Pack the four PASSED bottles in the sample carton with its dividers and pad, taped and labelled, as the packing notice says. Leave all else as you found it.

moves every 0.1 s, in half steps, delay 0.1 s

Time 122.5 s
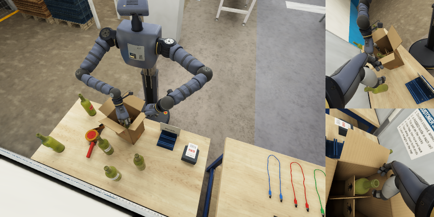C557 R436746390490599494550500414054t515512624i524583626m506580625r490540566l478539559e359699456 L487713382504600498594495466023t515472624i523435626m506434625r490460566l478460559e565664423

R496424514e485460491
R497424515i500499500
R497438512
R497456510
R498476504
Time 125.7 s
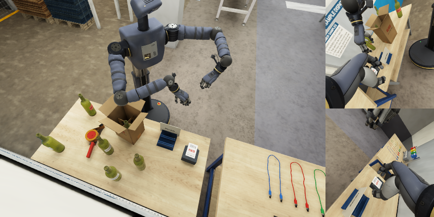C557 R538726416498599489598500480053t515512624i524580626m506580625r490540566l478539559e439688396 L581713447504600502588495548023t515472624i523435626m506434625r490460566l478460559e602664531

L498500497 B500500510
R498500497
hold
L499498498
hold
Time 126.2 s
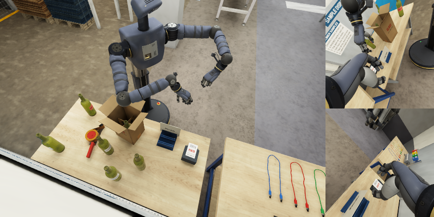C557 R540726417498599489599500483053t515512624i524580626m506580625r490540566l478539559e444688395 L583713450504600502586495550023t515472624i523435626m506434625r490460566l478460559e601664536

hold
R484500487500506500500
R465502469502510499500
R446502451502516499500
R433502441502520499500
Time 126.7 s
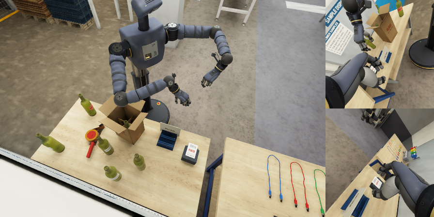C557 R535726413498599489598500478053t515512624i524580626m506580625r490540566l478539559e439689394 L583713450504600502586495550023t515472624i523435626m506434625r490460566l478460559e601664536

R425504434502524499500
R424504433502524499500
R421504432502524499500e412488501
R423504431502524496500e411486507
R423504431502526496500e417486512
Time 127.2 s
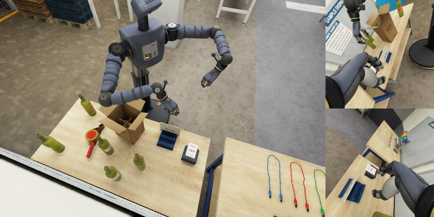C557 R515727395498600491590498457053t515512624i524580626m506580625r490540566l478539559e417688393 L583713450504600502586495550023t515472624i523435626m506434625r490460566l478460559e601664536

R423504431502526499500
R423504431502524499500
R423502431502524499500
R423502431502524499500
R423504431502524499500
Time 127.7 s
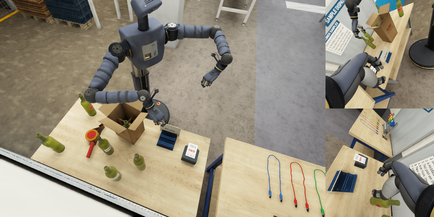C557 R494728376498600493578497437053t515512624i524580626m506580625r490540566l478539559e396684397 L583713450504600502586495550023t515472624i523435626m506434625r490460566l478460559e601664536

R423506431502524499500
R423504431502524499500
R423502431503526498500
R423504431502526499500e464478518
R423504431502524499500e470478516
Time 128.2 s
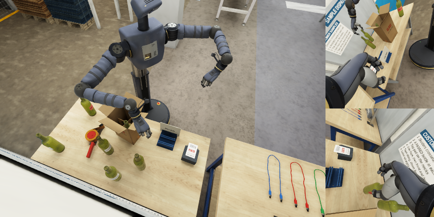C557 R473729357499600496561497421053t515512624i524580626m506580625r490540566l478539559e382680404 L583713450504600502586495550023t515472624i523435626m506434625r490460566l478460559e601664536

R423502431500524497500
R421502432500524497500
R421504432502524499500
R423504431502526499500
R423504431502526499500
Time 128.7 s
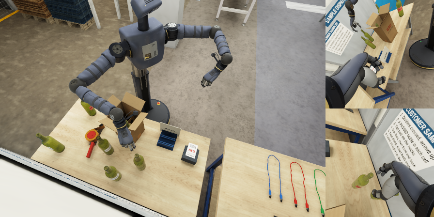C557 R451730339500600498541498409053t515512624i524580626m506580625r490540566l478539559e375676408 L583713450504600502586495550023t515472624i523435626m506434625r490460566l478460559e601664536

R423504431502524499500
R423504431502524499500
R423504431500524497500
R423504431500524497500
R423504431502524499500
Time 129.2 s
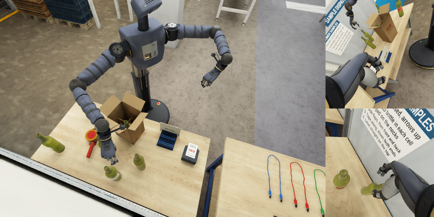C557 R430731320502600500519499402053t515512624i524580626m506580625r490540566l478539559e375676408 L583713450504600502586495550023t515472624i523435626m506434625r490460566l478460559e601664536

R428508434502524499500e523502484
R446532451500518500500
R465556469500512500500
R483560485
R495546497
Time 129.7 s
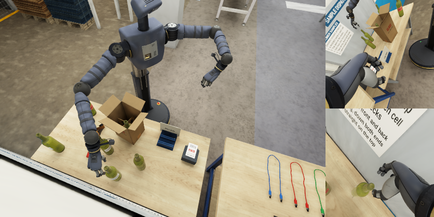C557 R415740306504600501502501400053t515512624i524580626m506580625r490540566l478539559e381679404 L583713449504600502586495550023t515472624i523435626m506434625r490460566l478460559e601664536

R498524501
hold
hold
hold
hold
hold
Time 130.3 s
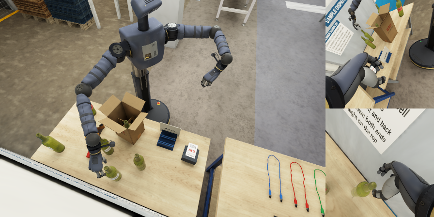C557 R415745306503600501502500400053t515512624i524580626m506580625r490540566l478539559e383681404 L583713449504600502586495550023t515472624i523435626m506434625r490460566l478460559e601664536

R502500499
hold
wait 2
R494514502t500506500i500495500m500495500
R489528506
R489542506i500495500m500495500
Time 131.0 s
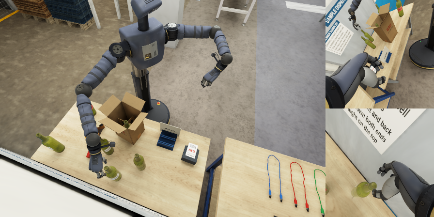C557 R415746306503600500502500400051t515514624i524579626m506579625r490540566l478539559e383681404 L583713450504600502586495550023t515472624i523435626m506434625r490460566l478460559e601664536

R494546502t500504500i500494500m500495500
R498542501500498500500i500494500m500495500
R500532500t500503500i500494500m500495500
R500518500t500503500i500494500m500495500
Rt500499500i500494500m500495500
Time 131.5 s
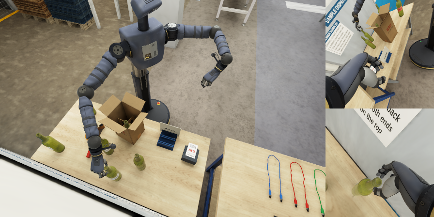C557 R413756307504600501503501400036t515520624i524570626m506571625r490540566l478539559e385685404 L583713449504600502586495550023t515472624i523435626m506434625r490460566l478460559e601664536

Ri500494500m500495500
Ri500494500m500495500
Ri500494500m500495500
Rm500495500
Ri500500499m500495500
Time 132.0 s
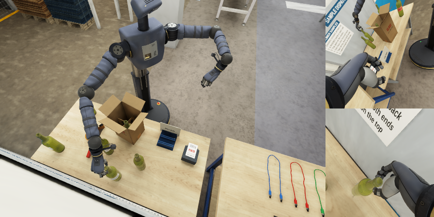C557 R413757307504600501503500400028t515519624i524561626m506563625r490540566l478539559e385686404 L583713449504600502586495550023t515472624i523435626m506434625r490460566l478460559e601664536

Rm500495500
Rm500495500
Rm500495500
Rt501507500i499498500m500498499
Rt501513498i499495499m500497497r500500497l501500498
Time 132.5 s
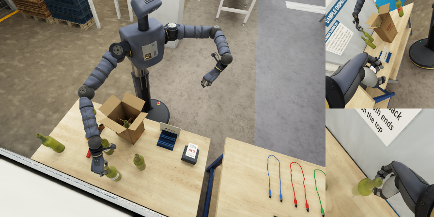C557 R413757307504600501503500400025t515518624i524561625m506556626r490540566l478539559e385686404 L583713449504600502586495550023t515472624i523435626m506434625r490460566l478460559e601664536

Rt501514498m499496497
Rt501514497i499493497m499494496r500500497l501500497
Rt501516497i498491497m499493497r500500497
Rt501513497i499492497m500494497
Rt500505499i500497499m500498499r500500501
Rt500499500i500501500m500501500l500500501
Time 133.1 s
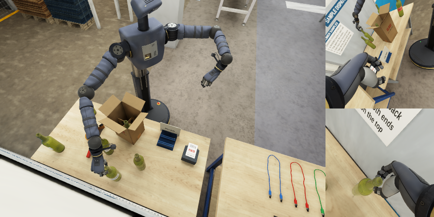C557 R413757307504600501503500400021t515522624i524561625m506555624r490540561l479539556e385686404 L583713449504600502586495550023t515472624i523435626m506434625r490460566l478460559e601664536

Rt500498500i500502500m500503500
Rt500497500i500503500m500504500l500500501
Rt500496500i500504500m500504500
Rt500495500i500510500m500516500r500500501l500500501
Rt500499500m500518500r500500502l500500502
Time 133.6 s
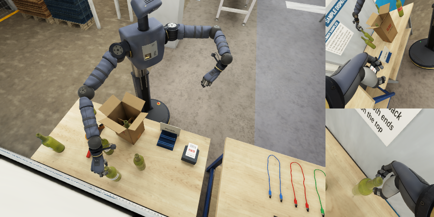C557 R413757307504600501503500400029t515519624i524565625m506560625r490540563l479539557e385686404 L583713449504600502586495550023t515472624i523435626m506434625r490460566l478460559e601664536

Rt500502500m500513500r500500502
Rt501504500m500502500r500500502
Rl500500501
Rm500497500
hold
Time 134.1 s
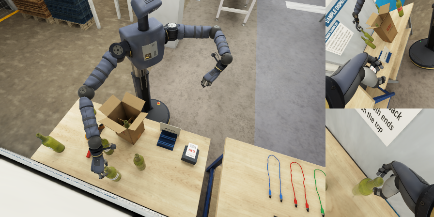C557 R413757307504600501503500400040t515520624i524573625m506575625r490540566l479539559e385686404 L583713450504600502586495550023t515472624i523435626m506434625r490460566l478460559e601664536

R502500503
R508500507
hold
hold
hold
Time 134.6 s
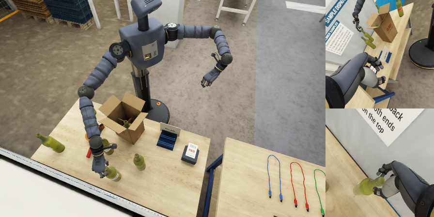C557 R414757308503600501503500400038t515520624i524573625m506573625r490540566l478539559e384686404 L583713450504600502586495550023t515472624i523435626m506434625r490460566l478460559e601664536

Rt500502500i499497500m500498500
Rt500504500i499495500m500496500
hold
Rt500504500i500496500m501496500
Rt500503500i500496500m501496500
Rt499503500i500496500m500496500
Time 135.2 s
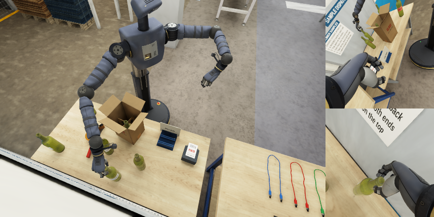C557 R414757308504600501503500400029t516525624i523568625m506568625r490540566l478539559e384686404 L583713450504600502586495550023t515472624i523435626m506434625r490460566l478460559e601664536

Rt499504500i500496500m500496500
Rt500499500i500495500m500501500
Rt500504499i500498499m500499499
Rt501515496i499495498m499494498r500500498l501500498
Rt502520495i499493498m499492498r500500497
Rt501517496i499492498r500500497l501500497
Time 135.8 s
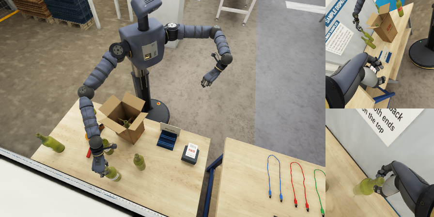C557 R414757308504600501503500400024t515527624i524564625m506566625r490540565l479539559e384686404 L583713449504600502586495550023t515472624i523435626m506434625r490460566l478460559e601664536

Rt501517495i499491497m500491497r500500497
Rr500500497l500500498
Rr500500497l500500498
hold
Rr500500497l500501498
hold
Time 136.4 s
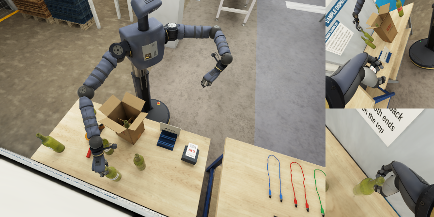C557 R414757308503600501503500400022t515528624i524563625m506566625r491540560l479539554e384686404 L583713450504600502586495550023t515472624i523435626m506434625r490460566l478460559e601664536

Rr500501498l500501498
hold
hold
Ri498492498r499501499l500501499
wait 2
R498480501r500501499
R500460503
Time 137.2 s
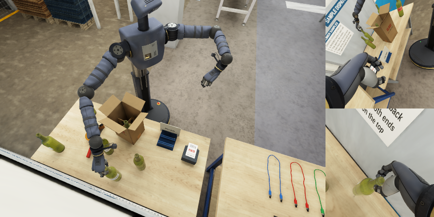C557 R414757308503600501503501400022t515528624i523564625m506566625r490541557l478542551e384686404 L583713450504600502586495550023t515472624i523435626m506434625r490460566l478460559e601664536

R502436506t501518495i499491497m500490496r500502499
R502420516t501520494i499489497m500489496
R501404524t502523492i499488496m500488495
R504396530t502524492i498488496
R504394530m499488495
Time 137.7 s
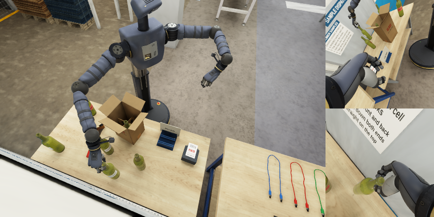C557 R414738311503600500503500400022t515528624i524563625m507566625r490543556l478542551e377679407 L583713449504600502586495550023t515472624i523435626m506434625r490460566l478460559e601664536

R504394530
R504394530
R504394530
R504392530
R504392530500500500500
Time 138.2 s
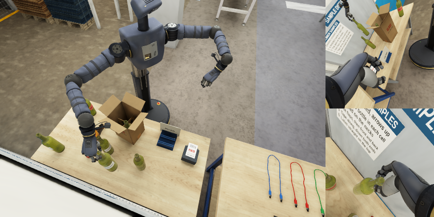C557 R415710319503600500503500400022t515528624i523563625m506566625r490543556l478542551e370670412 L583713449504600502586495550023t515472624i523435626m506434625r490460566l478460559e601664536

R504394530
R504396530e499482498
R504394530e502482493
R504394530e511486489
R505400529e518490484
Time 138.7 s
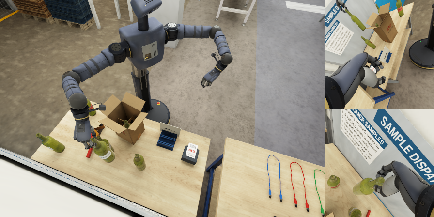C557 R416682327503600500503500400022t515528624i523563625m506566625r490543556l478542551e369665412 L583713449504600502586495550023t515472624i523435626m506434625r490460566l478460559e601664536

R504408528e520488484
R502428522e517486489
R501450514e513490490
R501472507
hold
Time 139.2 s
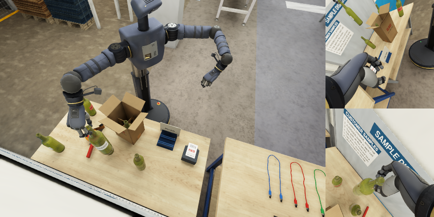C557 R416664333503600500503500400022t515528624i523563625m506566625r490543556l478542551e373662409 L583713449504600502586495550023t515472624i523435626m506434625r490460566l478460559e601664536

hold
hold
hold
R502496503
R504496505
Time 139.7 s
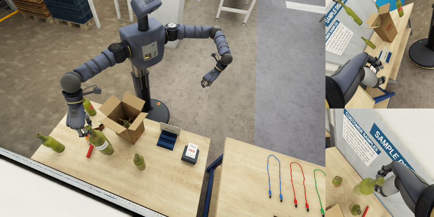C557 R416663332503600500503500400022t515528624i523563625m506566625r490543556l478542551e373662408 L583713449504600502586495550023t515472624i523435626m506434625r490460566l478460559e601664536

hold
R501496504
hold
hold
hold
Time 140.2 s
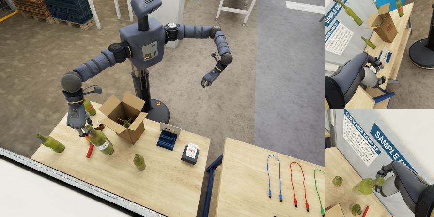C557 R417663333503600500503500400022t515528624i523563625m506566625r490543556l478542551e373662408 L583713449504600502586495550023t515472624i523435626m506434625r490460566l478460559e601664536

B500500503
B500500510
B500500521
R504494502 L502500503 B500500532
R508494504 L504500505 B500500543
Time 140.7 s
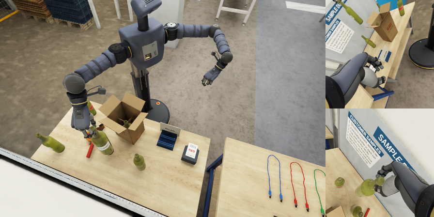C557 R424664331504600501507500400022t515528624i523563625m506566625r490543556l478542551e377662406 L585713454504600503584495554023t515472624i523435626m506434625r490460566l478460559e600664540

B500500552
L504500505 B500500560
R502496503 B500500566
L501500504 B500500571
Rt501523492m500487495 B500500575
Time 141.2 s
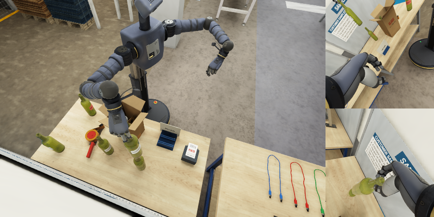C557 R467664327503600501529500404021t515528624i523563625m506566625r490543556l478542551e401662391 L597713483504600503571495571023t515472624i523435626m506434625r490460566l478460559e593664567

R501494504 B500500578
R501494504 B500500579
B500500579
B500500576
B500500572
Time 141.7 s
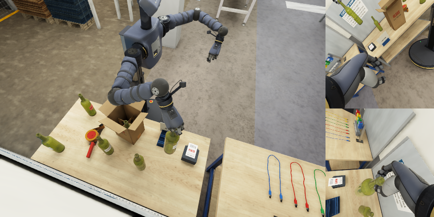C557 R522664337503600502555500417021t515528624i523563625m506566625r490543556l478542551e441662378 L601713524502600504547495588023t515472624i523435626m506434625r490460566l478460559e573664603

B500500567
B500500561
B500500553
R494496499 B500500543
B500500533
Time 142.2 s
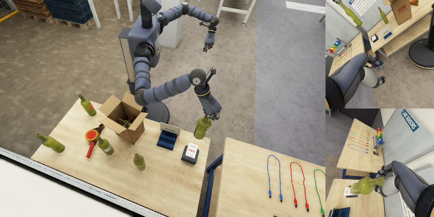C557 R563663356502600503573500432021t515528624i523563625m506566625r490543556l478542551e476662378 L596713556501600504525495597023t515472624i523435626m506434625r490460566l478460559e549664628

L498498497 B500500523
R496496498 B500500513
R496496498 B497500504
L499500498 B488500499
B476500499
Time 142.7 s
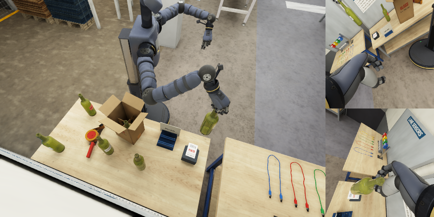C557 R571664362502600503577500436021t515528624i523563625m506566625r490543556l478542551e486662379 L594713564501600505520495598023t515472624i523435626m506434625r490460566l478460559e540664634

B463500499
B452500499
B444500499
B440500499
B437500499
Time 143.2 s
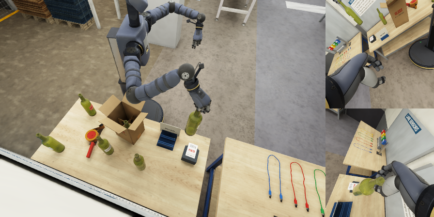C557 R546663364502600503577500436021t515528624i523563625m506566625r490543556l478542551e464662381 L569713566501600505520495598023t515472624i523435626m506434625r490460566l478460559e520664636

B438500499
Rm500486494 B441500500
B447500500
B455500500
B467500499
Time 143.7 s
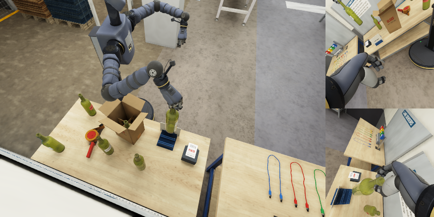C557 R514663368502600503577500436021t515528624i523563625m507566625r490543556l478542551e432662385 L537713569502600505520495598023t515472624i523435626m506434625r490460566l478460559e488664640

B479500500
B491500499
B499500496
B501500488
B501500479
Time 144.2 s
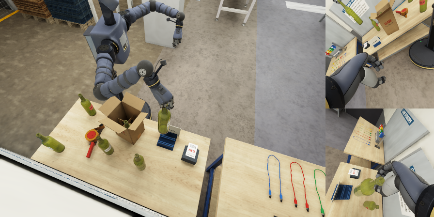C557 R506663368502600503576500435021t515528624i523563625m507566625r490543556l478542551e421662386 L531713569501600505521495598023t515472624i523435626m506434625r490460566l478460559e478664641

R492494499 B500500470
R488494497 L493496498 B500500462
R490496497 B499500454
B500500447
B500500440
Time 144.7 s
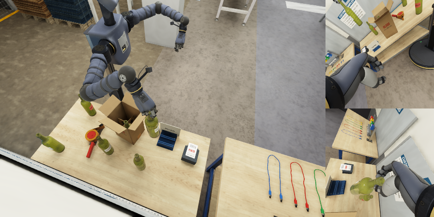C557 R482663354502600502566500425021t515528624i524563625m507566625r490543556l478542551e404662384 L535713550502600504534495594023t515472624i523435626m506434625r490460566l478460559e492664630

R498496501 L500500500 B500500435
B500500430
B500500426
B500500422
B500500420
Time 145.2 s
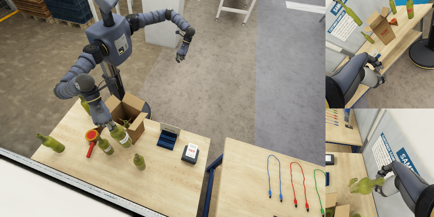C557 R435664338503600502545500411021t515528624i524562625m507566625r490543556l478542551e368662388 L537713514503600504557495582023t515472624i523435626m506434625r490460566l478460559e515664603

R498496501500502500500 B500500418
B500500418
L498498501 B500500418
R498494504 B500500419
B500500421
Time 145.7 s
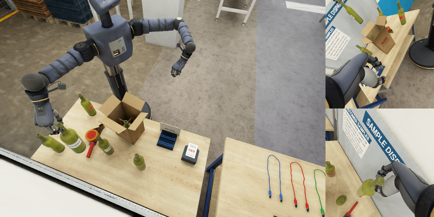C557 R376664336503600501515500401021t515528624i523562625m507566625r490543556l478542551e328662403 L527713472504600503580495560023t515472624i523435626m506434625r490460566l478460559e533664564

B500500425
B500500430
Rt503524492i498490497m499486493 B500500434
B500500440
R502496503 L501500504 B500500446
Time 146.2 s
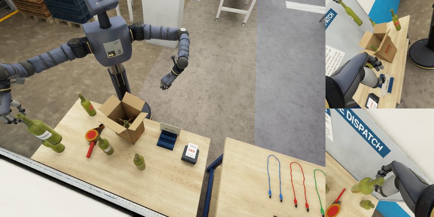C557 R326663349504600500488500401021t515528624i523563625m506565625r490543556l478542551e297662428 L508713439505600502593495537023t515472624i523435626m506434625r490460566l478460559e538664526

B500500453
B500500461
L505500503 B500500469
R506494501 B500500478
R506494501 B500500486
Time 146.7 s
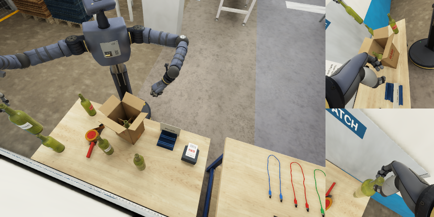C557 R300664362504600499473500404021t516528624i523563625m506565624r490543556l478542551e282662446 L493713424505600501597495522023t515472624i523435626m506434625r490460566l478460559e536664502

R506494501500498500500t500524492 L504500502
hold
L502500503
hold
hold
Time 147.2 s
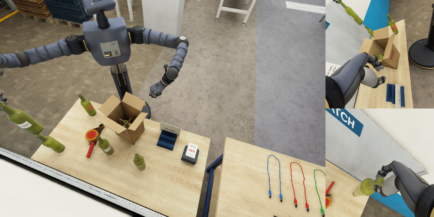C557 R298663364504600499472500404021t516528624i523563625m506565624r490543556l478542551e280662449 L492713423505600501598495521023t515472624i523435626m506434625r490460566l478460559e536664499

R501496502
hold
hold
hold
R508494504
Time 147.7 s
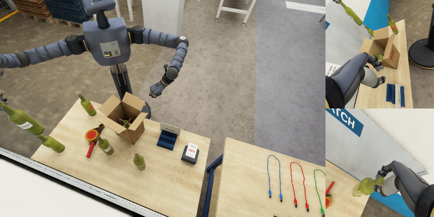C557 R298663363504600499472500404021t516528624i523563625m506565624r490543556l478542551e280662449 L492713423505600501598495521023t515472624i523435626m506434625r490460566l478460559e536664499

R516494508500498500500t499524492
R531494511500494500500
R545494515500492500500
R565492520500492500500
R580492524500490500500
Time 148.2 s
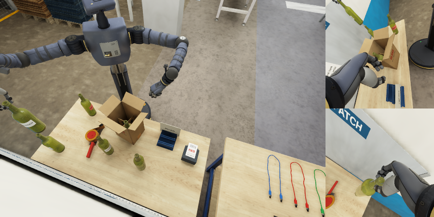C557 R306663366504600500476501403021t514528624i523562625m506565624r490543556l478542551e280662448 L492713423505600501598495521023t515472624i523435626m506434625r490460566l478460559e536664499

R591490528500488500500
R598490530500486500500
R600490530500484500500
R602492529500484500500e527496466
R603490531500486500500e530492464
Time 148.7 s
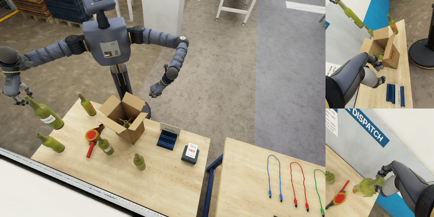C557 R331662373503600500489500401021t514528624i523562625m506565624r490543556l478542551e284662442 L492713423505600501598495521023t515472624i523435626m506434625r490460566l478460559e536664499

R603490531500486500500e538494457
R603490531502484499500e541490458
R603492531502484499500e545480460
R603492531500486500500e544474463
R602490532500486500500t502524492e545464467
